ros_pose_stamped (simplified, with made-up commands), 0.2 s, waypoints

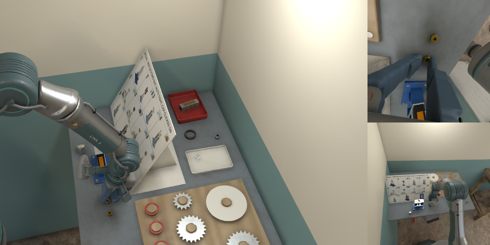R 469 199 14, -33 -1 -94, -87 -39 31, 17. Base. Camera 767 -479 1145, -6 68 -73, 99 13 4
pose: {position: {x: 0.4689, y: 0.1985, z: 0.0138}, orientation: {x: 0.823, y: -0.543, z: -0.137, w: 0.097}}
gripper: {position: 0.0172}
base: {forward: 0.0000, left: 0.0000, turn_left: 0.000}

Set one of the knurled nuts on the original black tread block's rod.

pose: {position: {x: 0.4688, y: 0.1983, z: 0.0118}, orientation: {x: 0.822, y: -0.543, z: -0.137, w: 0.098}}
gripper: {position: 0.0112}
